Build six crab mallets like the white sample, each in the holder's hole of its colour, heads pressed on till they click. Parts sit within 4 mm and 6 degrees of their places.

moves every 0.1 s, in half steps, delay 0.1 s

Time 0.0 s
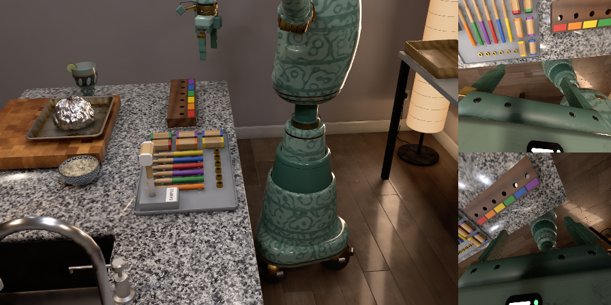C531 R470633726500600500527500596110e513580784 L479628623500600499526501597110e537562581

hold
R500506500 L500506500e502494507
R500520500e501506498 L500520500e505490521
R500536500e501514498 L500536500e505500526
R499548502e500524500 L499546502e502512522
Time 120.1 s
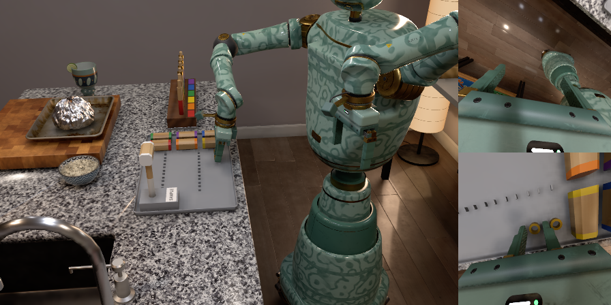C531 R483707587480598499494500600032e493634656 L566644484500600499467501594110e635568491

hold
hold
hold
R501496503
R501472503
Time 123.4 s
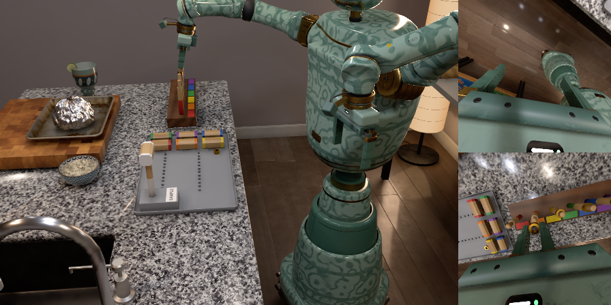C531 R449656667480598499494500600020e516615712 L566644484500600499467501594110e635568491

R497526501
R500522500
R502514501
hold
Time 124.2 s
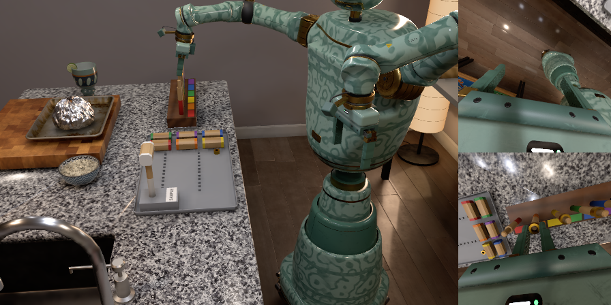C531 R448663667480598499494500600020e515617712 L566644484500600499467501594110e635568491

R500526500
R500520500498500499512
hold
R502502501500500500500
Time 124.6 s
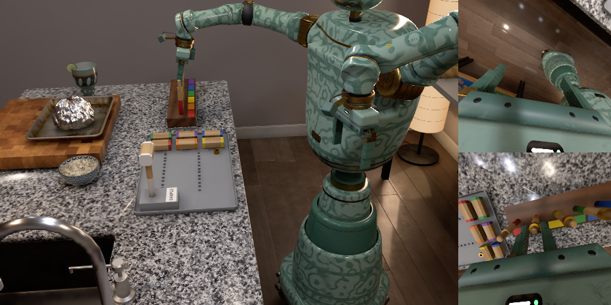C531 R448668667480598498494501600032e515619712 L566644484500600499467501594110e635568491

hold
R506498500
R529494503
R553488501500498500500
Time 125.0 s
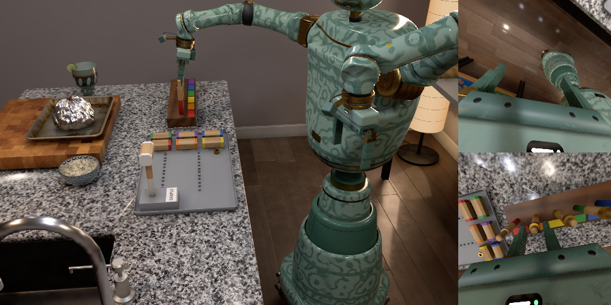C531 R449668667480598498494500600032e516619713 L566644484500600499467501594110e635568491

R566488485500488500500
R564494463500476500500
R545504438500468500500
R529514419499464497500
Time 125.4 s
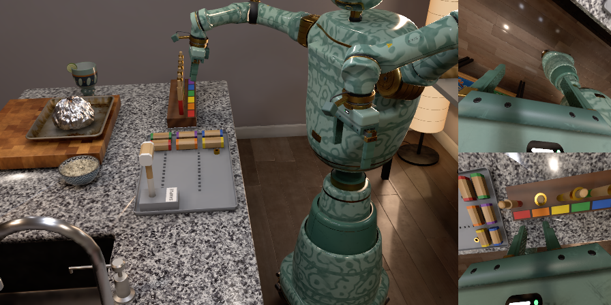C531 R462667662480598496482500598032e521619717 L566643484500600499467501594110e635568491

R522522410499464497500e465496469
R518528408498464499500
R517530412500464500500
R518534415500464500500
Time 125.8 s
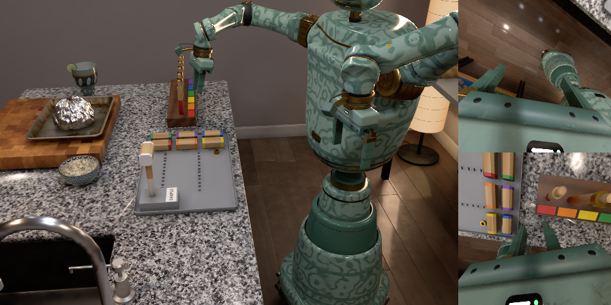C531 R466671645482598492460501592032e514619711 L566644484500600499467501594110e635568492

R520536415497464501500
R522538416497464501500
R525540420498466499500
R527542420500466500500
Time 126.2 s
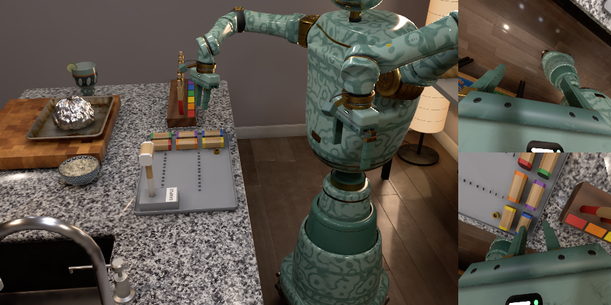C531 R470679627485598487437500577032e506622701 L566644484500600499467501594110e635568492

R528542423499464502500
R531544424497464501500
R534546428498466499500
R535546432498466499500
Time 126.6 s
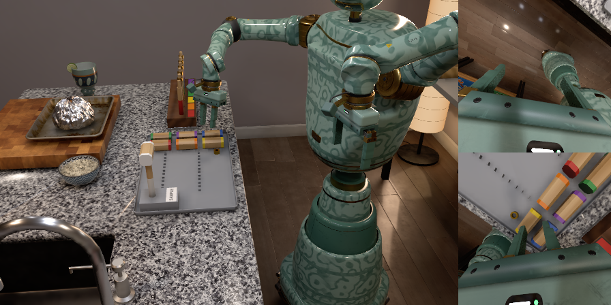C531 R476690608489598483417500555032e499628689 L566644484500600499467501594110e635568492

R533540442500470500500
R528532455499476502500
R516516476497488501500
hold
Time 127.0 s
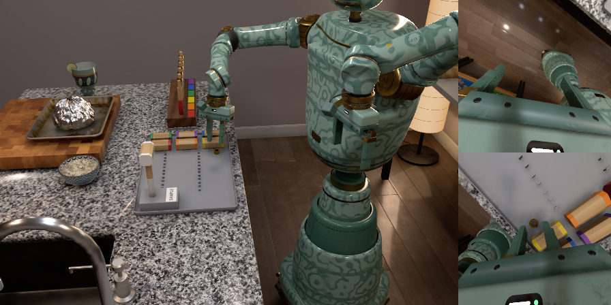C531 R483698596493598481407500537032e496634678 L566644484500600499467501594110e635568492

R501498503500500500500
hold
R500502500
R500520500
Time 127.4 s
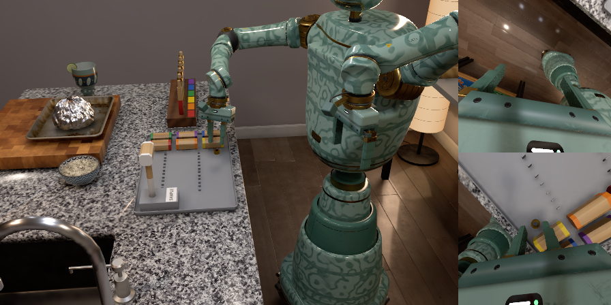C531 R483698596493598481407500537032e496635678 L566644484500600499467501594110e635568492

R501540503502500501500
R501544503
R501534503
R502518501
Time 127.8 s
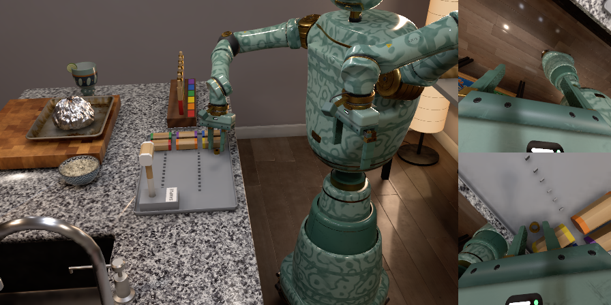C531 R483706596493598482407500537032e496638677 L566644484500600499467501594110e635568492

hold
hold
R499500502500500500468
hold
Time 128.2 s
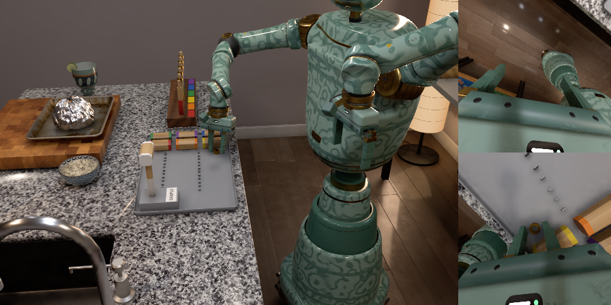C531 R483707596492598481407500537027e497640677 L566644484500600499467501594110e635568492

hold
R502500501
R502496501
R499472502500502500500
R495442507500508500500
R485426528500518500500
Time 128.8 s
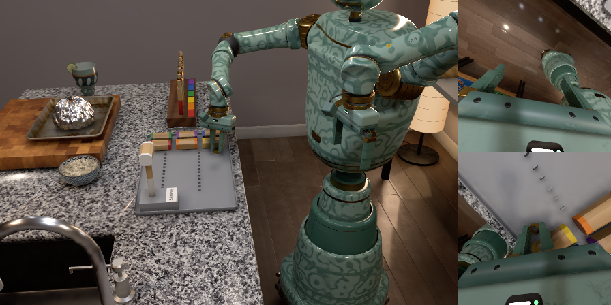C531 R483705597492598481407500538019e497638677 L566644484500600499467501594110e635568492

R471424553500528500500
R461426568500532500500
R458430574500534500500
R458432576500534500500
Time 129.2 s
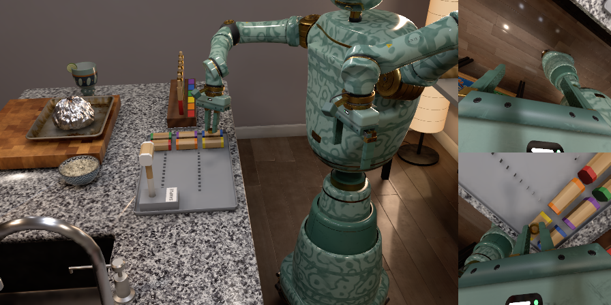C531 R477689607489598483416500554019e498629686 L566644484500600499467501594110e635568492

R457436578501534498500
R454436579501534498500
R454438579500534500500
R456438581500534500500
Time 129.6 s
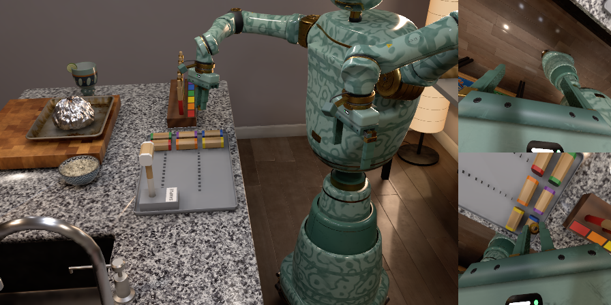C531 R468675623485598486432501573019e504621698 L566644484500600499467501594110e635568492

R456440581502534501500
R456440581502534501500
R457442578501534498500
R463450567501530498500
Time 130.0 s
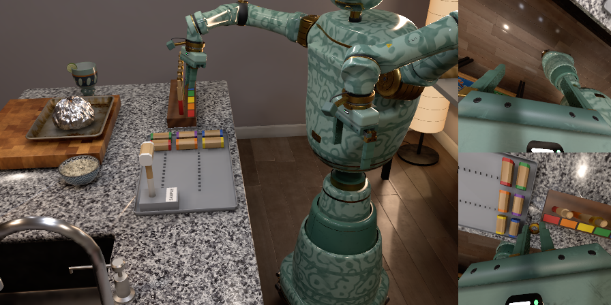C531 R458662641482598490453501588019e509616705 L566644484500600499467501594110e635568492

R471460553502522501500
R484478530502512501500e506488507
R494492510e500492500
Re498498499
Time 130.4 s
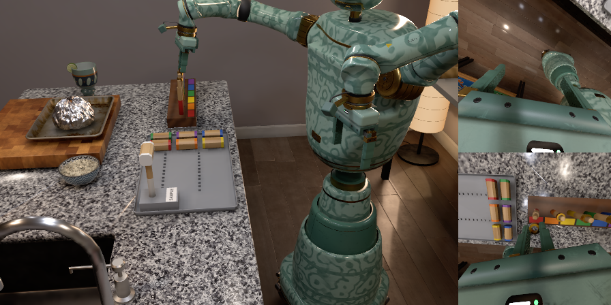C531 R452653652482598493468501595019e511613707 L566643484500600499467501594110e635567491

hold
hold
hold
R503498499
R503500499
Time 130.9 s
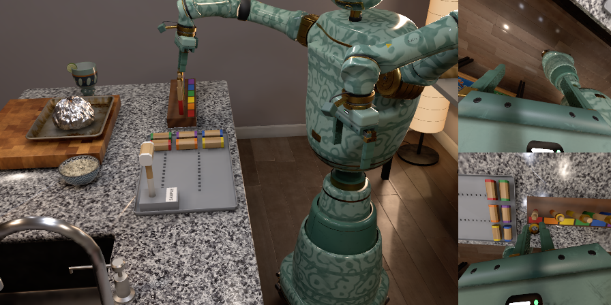C531 R452653653481598493469501595019e511613707 L566644484500600499467501594110e635567491

hold
hold
hold
R493512497
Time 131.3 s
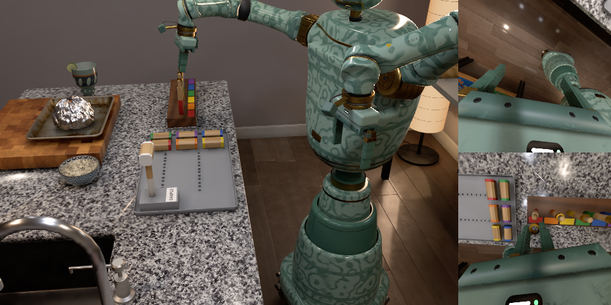C531 R452653652481598493468501595019e511613707 L566644484500600499467501594110e635567491

R482526495
R482530495
R490528498
R496526500
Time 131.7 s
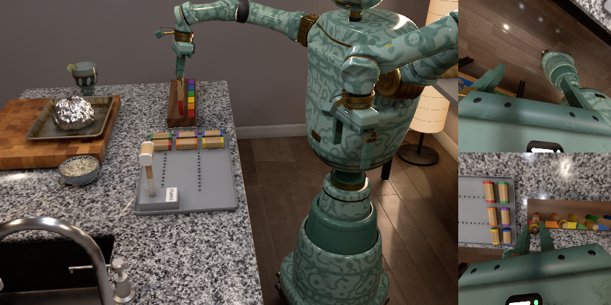C531 R449659651482598493468501595019e510614706 L566644484500600499467501594110e635567491

R500524500
R502512501499500502500
R502504501
hold
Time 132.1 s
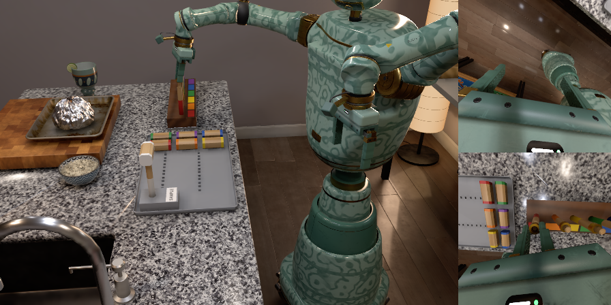C531 R449663652481598493469501595019e510616706 L566644484500600499467501594110e635567491

hold
R500512500
R500524500
R502526501
R502520501500500500513
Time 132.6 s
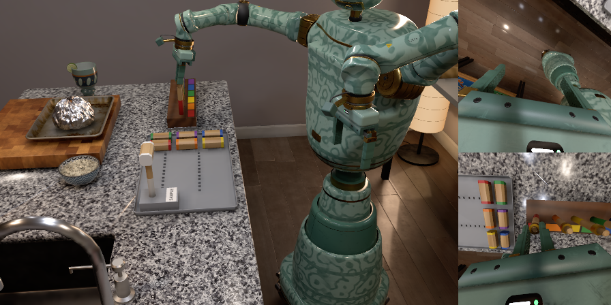C531 R449666651481598493468501595019e510617706 L566644484500600499467501594110e635567491

hold
R500502500
hold
R506498500
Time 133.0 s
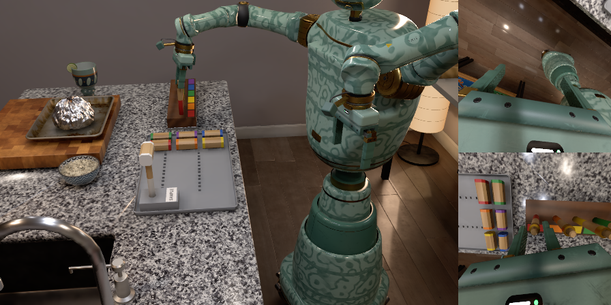C531 R449668652481598493468501595032e510618706 L566644484500600499467501594110e635567491

R529492509
R552490516499502502510
R555502502500504506500
R543520478498508510500
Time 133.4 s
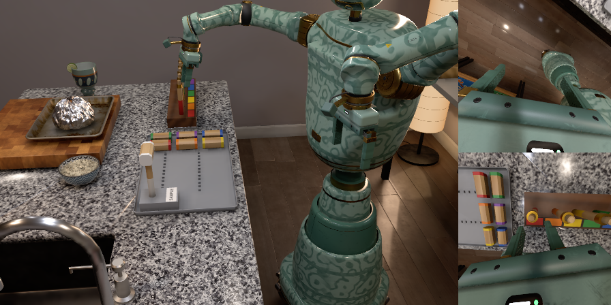C531 R456667653479598493469500595042e514618710 L566644484500600499467501594110e635567491

R520542448497512514500
R502558428496516516500e468510466
R492564420497516518500
R489562418497516520500
